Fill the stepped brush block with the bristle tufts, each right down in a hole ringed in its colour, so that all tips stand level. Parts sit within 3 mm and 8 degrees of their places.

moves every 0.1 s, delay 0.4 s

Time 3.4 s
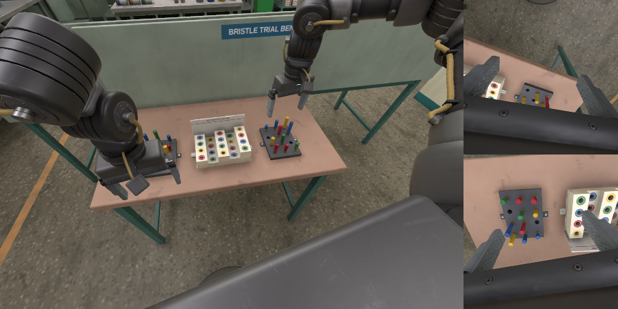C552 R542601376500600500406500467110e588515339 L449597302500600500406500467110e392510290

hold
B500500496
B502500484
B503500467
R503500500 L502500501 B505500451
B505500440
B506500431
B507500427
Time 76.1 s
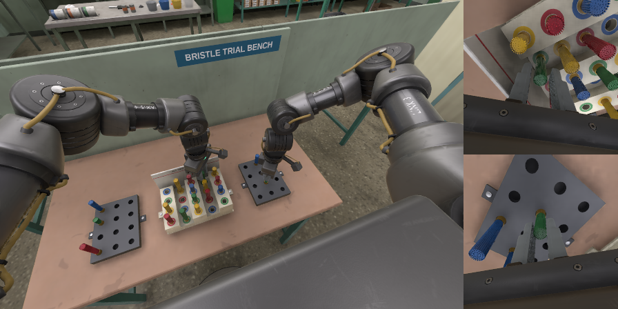C552 R531657345500600500462500408016e581553348 L469648342500600500465500406026e427549309

R494465498e499472500 L496472498
R487454496e492464500 L491468496
R476450493e483463502 L477476490
R465454490e471467503 L461489483
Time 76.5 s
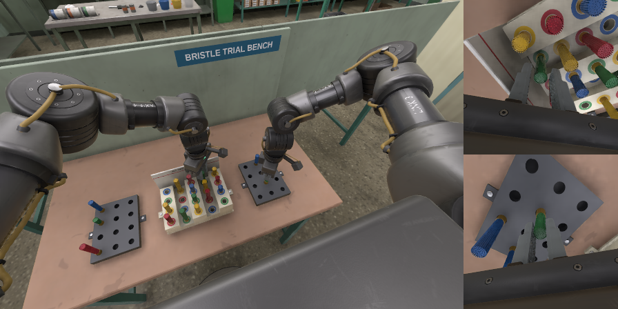C552 R531654344500600500462500408016e582552348 L469646342500600500465500406026e427548309

R454462489e457471504 L450497479
R448472487 L445501477
R443480486 L444500476
R442487485 L446500476
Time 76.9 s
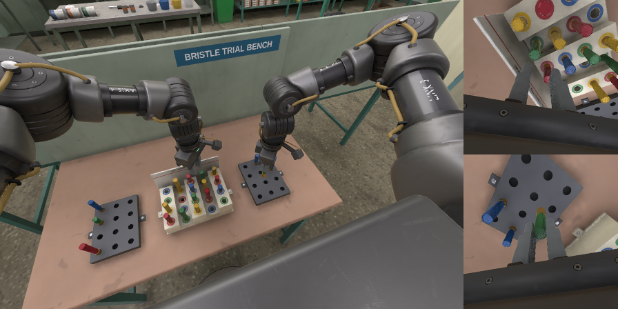C552 R525637343500600500462500408016e579540348 L462636340500600500465500406026e420540308

R442493485 L447500476
R441497484e440499494 L446500477
R441500484e442500491 L445500477
R441500484e444501488 L446500477
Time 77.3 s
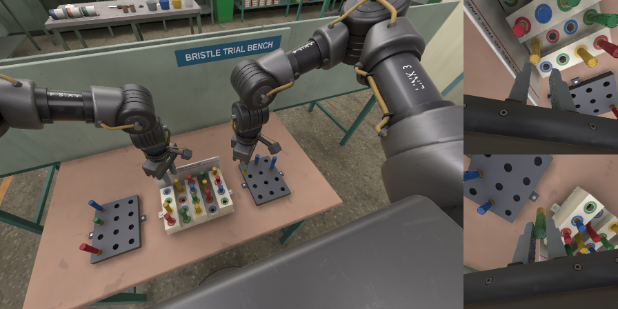C552 R505626338501600500462500408016e561530349 L442636331500600500465500406026e400537302

R441500485500500501500e446503485 L446501476
R441500485e446503481 L447502476
R442501485 L446506476
R442503485 L447511477e468503465
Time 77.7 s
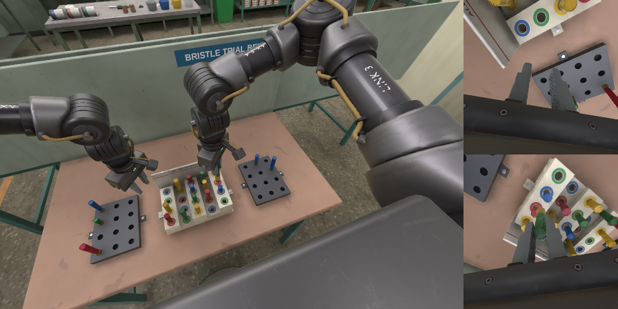C552 R481625332501600500462500408016e536530348 L420636322500600500465500406026e380535292

R444512485 L449517478
R449522487 L453523480e475518470
R462532490 L462529484e478528473
R476536495 L474531489
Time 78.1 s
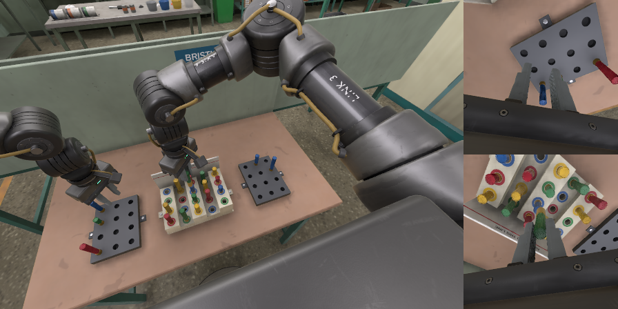C552 R458626326500600500462500408016e514531341 L398637313500600500465500406026e363535278

R490532498 L487527494
R497521500 L496517499
R502511501 L500509500
hold
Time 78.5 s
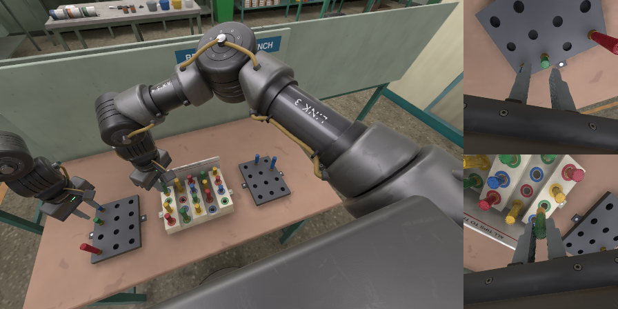C552 R439634322500600500462500408016e496538331 L381647306500600500465500406026e353541266

hold
hold
hold
R501502500 L501503500
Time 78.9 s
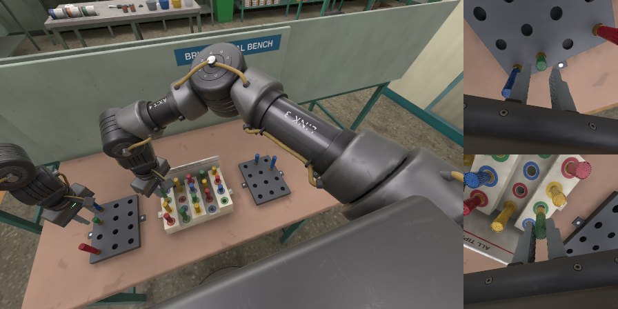C552 R437642321500600500462500408016e492545328 L378653305500600500465500406026e351546264

R501505499 L501507500
R500510499e497503498 L501511500
R500514500e497506498 L500514499
R500517500 L500515499
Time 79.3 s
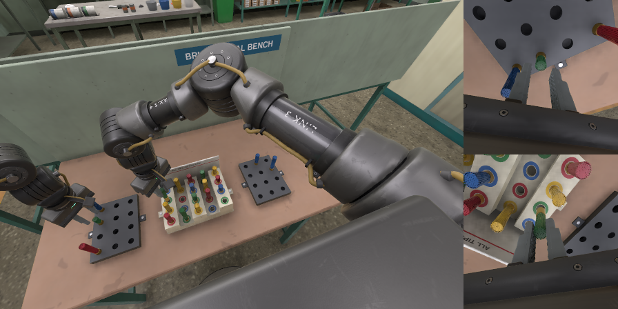C552 R438642321500600500462500408016e493545328 L379653305500600500465500406026e352546264

R500518500 L500514499
R500511500 L500511501
R500503500 L500508501
R501501500 L500505501
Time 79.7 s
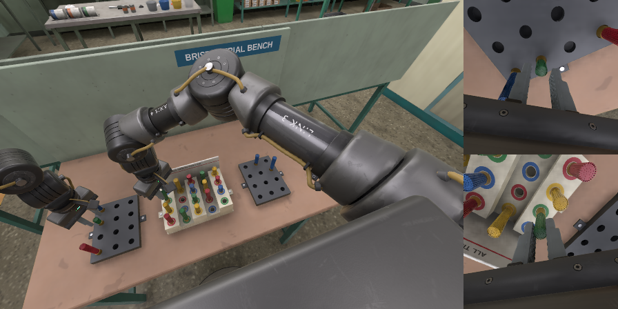C552 R438646321500600500462500408016e492548328 L379658305500600500465500406026e352550265

R501499500
hold
hold
R501499500500500500511 L501499500500500500473
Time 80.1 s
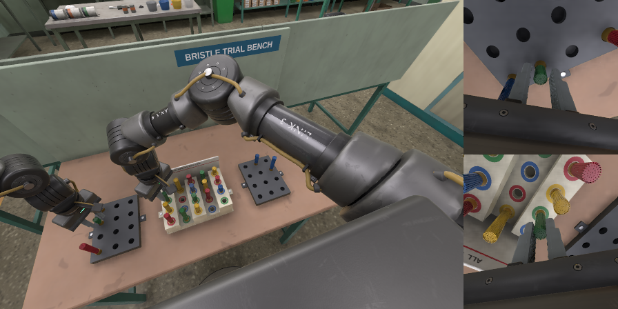C552 R437648321500600500462500408016e491550328 L379662305500600500465500406026e353553266

hold
hold
hold
hold
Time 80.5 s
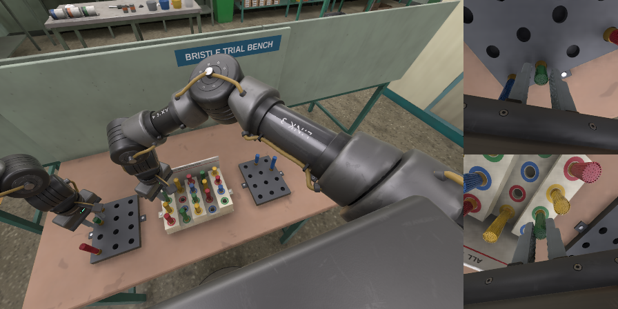C552 R438648321500600500462500408016e492550328 L379662305500600500465500406026e353553266

hold
R500499500 L500498499
R500492500 L500491499
R501483500 L501480500
R503472501 L506465501
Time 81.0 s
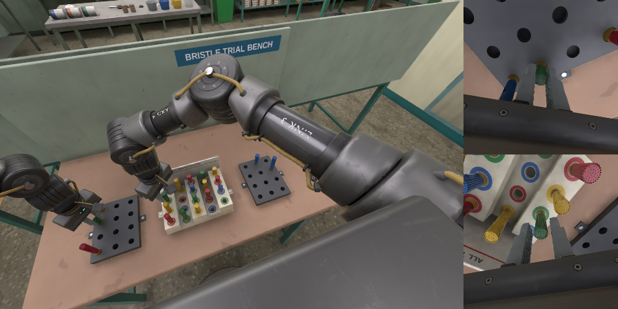C552 R438648321500600500462500408027e492550328 L379662305500600500465500406015e353553266

R508466502 L512453501
R523472508 L524450503
R538484515e534483524 L534454504
R548494520e541488527 L545461506
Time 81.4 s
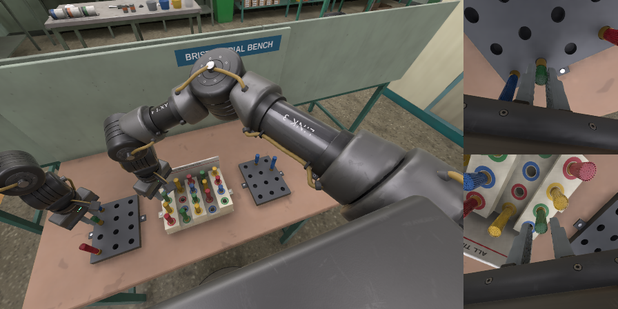C552 R438644321500600500462500408027e492547328 L379657305500600500465500406015e352551265

R552498522e544491526 L552469508
R554500521 L556478508
R554500521 L558486507
R553500520 L559493507e538493538
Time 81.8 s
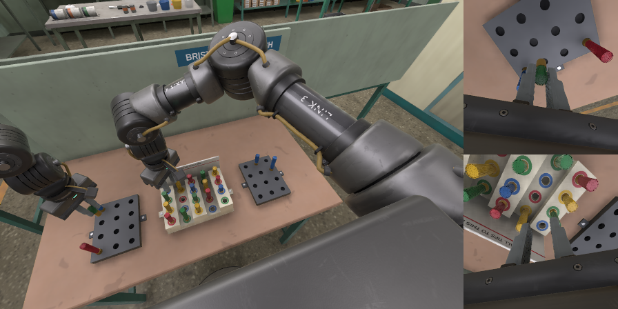C552 R448635325500600500462500408027e501540334 L389639306500600500465500406015e354540266

R553500521 L561497507
R552500521 L561499508
R552500521e550496510 L560500507
R552500520e548494506 L560500508
